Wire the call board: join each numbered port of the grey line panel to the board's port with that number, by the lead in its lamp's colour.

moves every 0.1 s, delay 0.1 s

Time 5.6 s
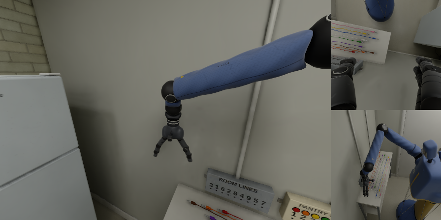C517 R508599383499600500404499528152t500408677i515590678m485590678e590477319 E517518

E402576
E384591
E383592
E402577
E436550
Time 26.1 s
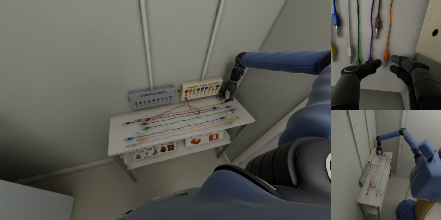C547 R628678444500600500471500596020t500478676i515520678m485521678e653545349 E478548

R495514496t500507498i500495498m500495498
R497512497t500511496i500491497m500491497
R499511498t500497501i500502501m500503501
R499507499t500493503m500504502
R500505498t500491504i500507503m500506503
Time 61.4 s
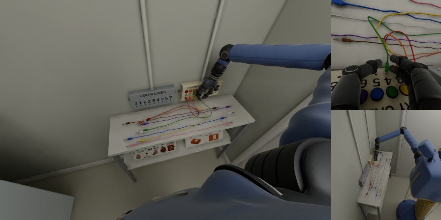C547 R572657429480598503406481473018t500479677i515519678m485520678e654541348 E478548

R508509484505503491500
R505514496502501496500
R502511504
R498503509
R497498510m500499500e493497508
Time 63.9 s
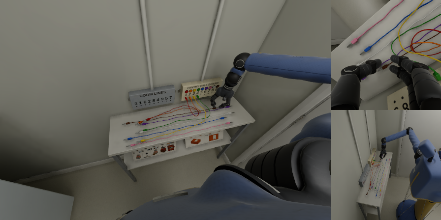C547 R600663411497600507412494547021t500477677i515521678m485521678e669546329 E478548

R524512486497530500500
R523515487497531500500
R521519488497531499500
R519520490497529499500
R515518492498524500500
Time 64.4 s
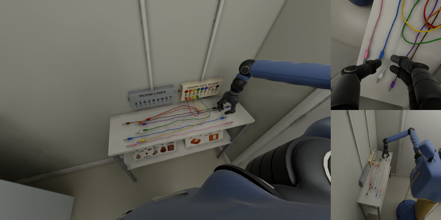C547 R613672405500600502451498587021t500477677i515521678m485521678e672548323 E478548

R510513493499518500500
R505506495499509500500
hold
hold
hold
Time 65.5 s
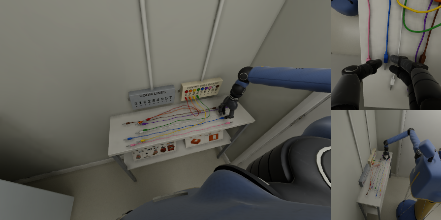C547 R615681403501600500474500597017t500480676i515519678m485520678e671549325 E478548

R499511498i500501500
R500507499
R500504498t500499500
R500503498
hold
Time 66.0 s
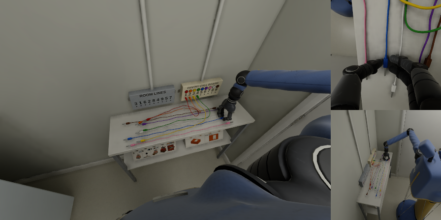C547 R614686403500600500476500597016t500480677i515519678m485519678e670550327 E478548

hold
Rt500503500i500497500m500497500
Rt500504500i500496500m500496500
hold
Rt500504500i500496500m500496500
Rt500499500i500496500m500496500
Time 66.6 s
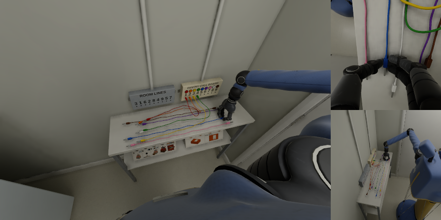C547 R614686403500600500475500597012t500482676i515516678m485516678e670550327 E478548

Rt500499500i500501500m500501500
Rt500508497i500496498m500496498
Rt500516494i500492496m500492496
R500501498t500521492i500487495m500487495
R500494497t500518492i500487495m500487495
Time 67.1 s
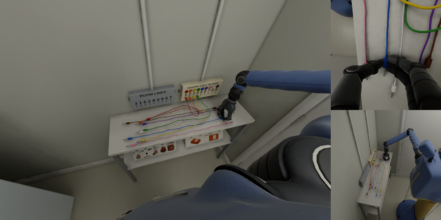C547 R614686403500600500475500597008t500484675i515514677m485514677e670550327 E478548

R500485497
R499474498501499500500i500486494m500486494
R495465502501497501500
R487457513501489502500
R480453525502482502500
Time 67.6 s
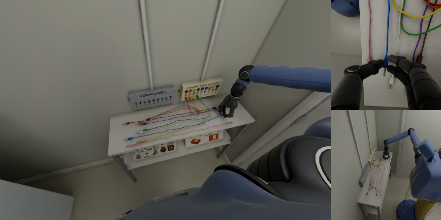C547 R613675403499600501472498596007t500484675i515514677m485514677e672549323 E478548

R473457528503478503500
R471466524503475504500
R476479515503473504500
R482489507504472505500
R484496501504471505500
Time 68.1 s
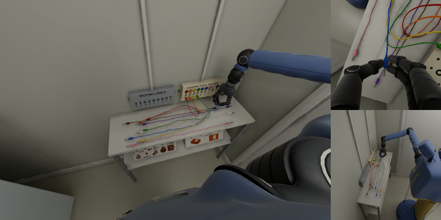C547 R601659415492600505434491575007t500484675i515514677m485514677e670547328 E478548

R483498500504471505500e500498500
R481499501504471505500e499497502
R481500501504470505500
R480501500504470505500
R481501499504471505500
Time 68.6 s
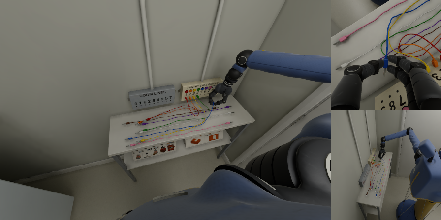C547 R591659416481598504406480529007t500484675i515514677m485514677e669546329 E478548

R481501499504471506500
R482501499504472506500
R485501499504477504500
R489500499503483503500
R493499498501491502500
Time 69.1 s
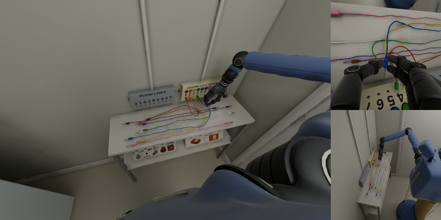C547 R582660416472596500406472481007t500484675i515514677m485514677e667547332 E478548

hold
hold
hold
R498499508500499500500
R495499518500498500500e487495518
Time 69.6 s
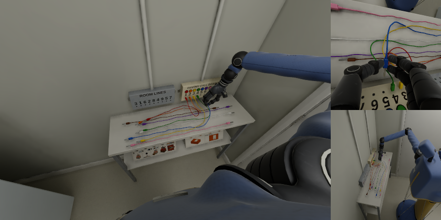C547 R581660416471596498407471477007t500484675i515514677m485514677e666547333 E478548

R492499527500497500500
R491498531500496500500
R492499526
R495498519
R497498512
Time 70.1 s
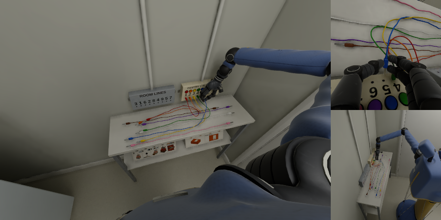C547 R578661430470595496409470472007t500484675i515514677m485514677e658546344 E478548

R497497509
R497498507
R498498505
hold
hold
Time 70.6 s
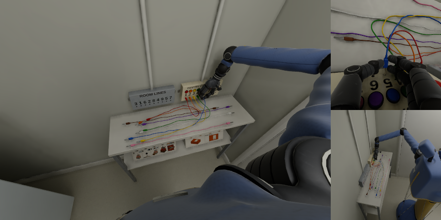C547 R577661435470595496409471472007t500484675i515514677m485514677e654546349 E478548

hold
hold
hold
hold
hold
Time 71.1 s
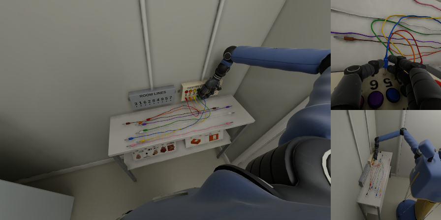C547 R577661435470595496409471472007t500484675i515514677m485514677e654546349 E478548

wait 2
R498497502
R497497506
R497497508
R497496508
hold
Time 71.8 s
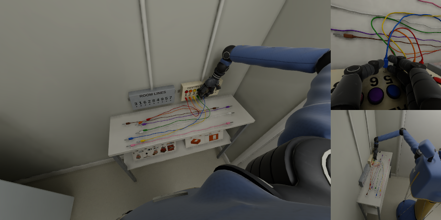C547 R576661438471595496409471472007t500484675i515514677m485514677e652546350 E478548

hold
R499497500501500500500
hold
Rt500512495i500489496m500489496
Rt500504499i500496499m500496499
Rt500499500i500501500m500501500
R499497500t500498500i500502500m500502500
Ri500502500m500503500
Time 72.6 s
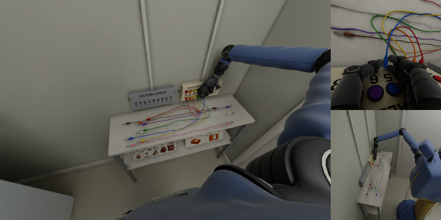C547 R576661439471596496408471472010t500482676i515515677m485515678e652545352 E478548

hold
Rt500500499i500501500
hold
R500497498
R502494495
R504490491500500499500m500501500
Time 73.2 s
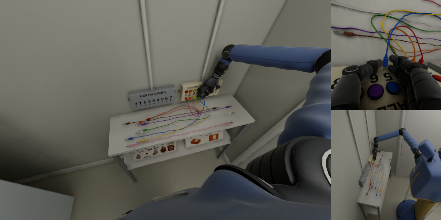C547 R576660439471596497409471472013t500481675i515517677m485517678e652545351 E478548

R508491483503501495500t500499501i500502500m500502500
R511493476506503490500t500498501m500502500
R512497472509504487500t500498501m500502500
R511501474509504486500t500498501i500501501
R508509484505503491500e505500494
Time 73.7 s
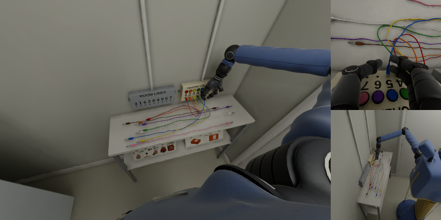C547 R582658429485599507404487474017t500480676i515519677m485519678e659545343 E478548

R505514495e500499501
R502510505500500499500e496502506
R498503509e494501508
R497499510
R496496511m500499501
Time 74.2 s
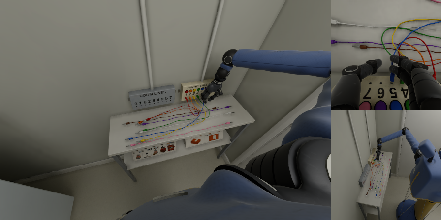C547 R584662429491599510403493475019t500479677i515520678m485521677e659545343 E478548

R496496513
R495496516
R495497515
R495497513m500498500
R495497513
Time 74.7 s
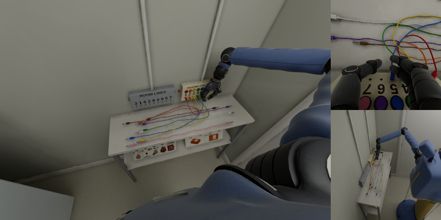C547 R583661432491599508404493474019t500479677i515520678m485521678e656544347 E478548

hold
Rm500498500
hold
hold
Rm500498500
hold
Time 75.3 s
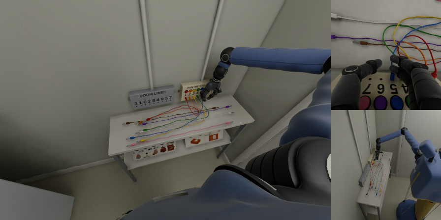C547 R583661433491599508404493473019t500479677i515520678m485521678e655544349 E478548

R495497511t500498500i500502500m500499500
R499495503
R505493494502504501500t500499500
R512493484501506501500
R518493478501509500500
R520495481499517500500m500500499
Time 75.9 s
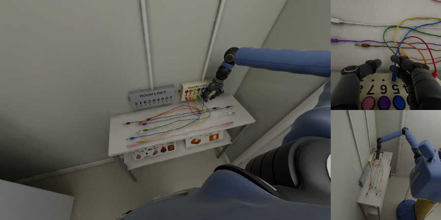C547 R587660428491599510403493478021t500477677i515521678m485521678e660544342 E478548

R518498491498524500500m500501500
R516501501497528500500
R516503505497528500500e499500502
R517505504497528500500e499499502
R517505503498528499500e499500502
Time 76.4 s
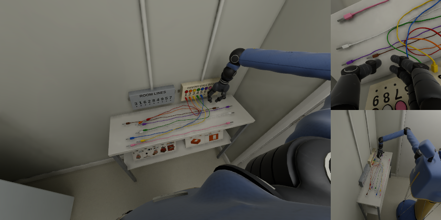C547 R596661426494599509403492522022t500477677i515522678m485521678e663546337 E478548

R515506503498528499500e496502504
R514507503497528499500e495502508
R512509503497528500500
R510511504498528500500
R509513503498527500500
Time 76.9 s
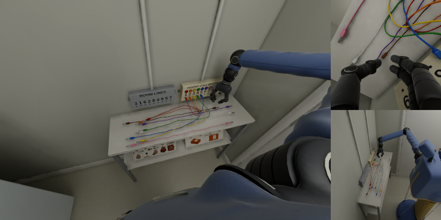C547 R604666429498600505427495568022t500477677i515522678m485521678e662546339 E478548

R508514502497527500500
R508516501497528499500
R507516502498527499500
R505513502499522500500
R503508501499516500500e494502508
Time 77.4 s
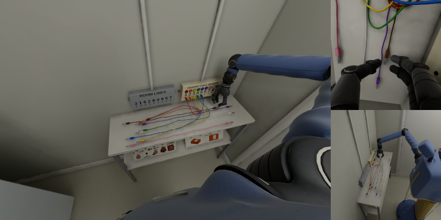C547 R609675430500600501468499595022t500477677i515522678m485521678e659549343 E478548

R502503499499509500500e495499506
R499499499
hold
hold
R495504498t500501500i500499500m500499500
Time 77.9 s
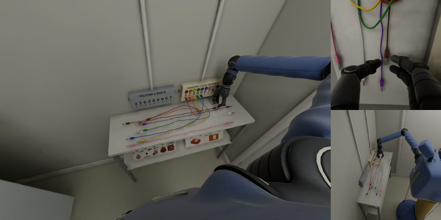C547 R610677431500600500479500598022t500477677i515522678m485521678e658549345 E478548

R490510497501500500500t500505499i500496499m500497499
R489514497t500501500i500499500m500499500
R492514497t500505499i500495499m500496499
R496513498t500499500i500499500m500500501
R499512498t500499500i500501500
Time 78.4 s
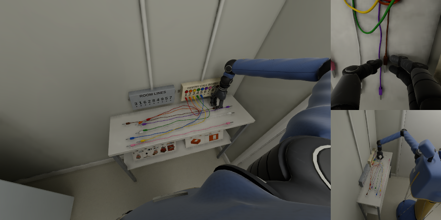C547 R606683430500600500479500598015t500481676i515518678m485518678e656551347 E478548

R500508499i500502500m500501500
R499504499i500501500
hold
Rt500499501
R500503499
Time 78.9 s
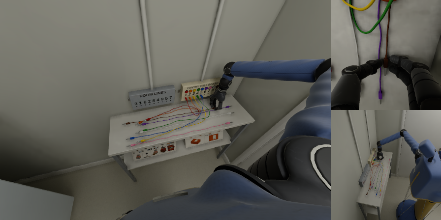C547 R606686431500600500478500598017t500480676i515519678m485519678e655552348 E478548

hold
Rt500497501i500497500m500497500
Rt500498501i500496500m500496500
Ri500496500
Rt500498501i500496500m500496500
Ri500496500m500496500
Ri500496500m500496500
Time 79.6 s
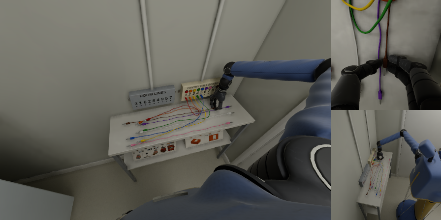C547 R606686431500600500479500598013t500479676i515515678m485515678e655552348 E478548

Ri500496500m500496500
Ri500496500m500496500
Rt500502500i500498499m500498499
Rt500510497i500492497m500492497
Rt500518493i500487494m500487494
Rt500519493i500486494m500486494
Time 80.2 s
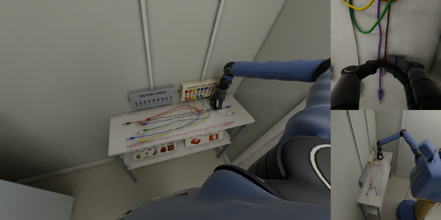C547 R606686431500600500478500598008t500480675i515511678m485510677e655552348 E478548

R499501499
R500494498
R500486497
R501477495i500486494
R501471494501497499500
